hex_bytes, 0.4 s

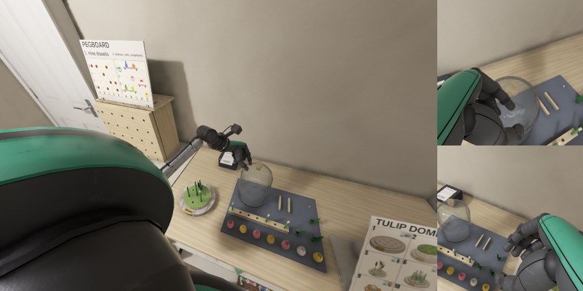R 399 235 117, -40 91 12, 29 1 96, 30, tips 15 24 125, 21 69 126, 4 70 125, -12 70 122, -28 72 109. L 117 426 412, 48 79 -38, -52 -10 -85, 11, tips 15 -28 124, 15 -66 126, 6 -43 74, -10 -40 66, -22 -39 59. Base. Head 42 38. Camera 714, 0 62 78, 100 0 0

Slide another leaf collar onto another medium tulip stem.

800800800800800800B00800800800800800800800800800800800800800800800C138BDACC78069691DE13800800800800800800800800800800800800800800800800800800800800
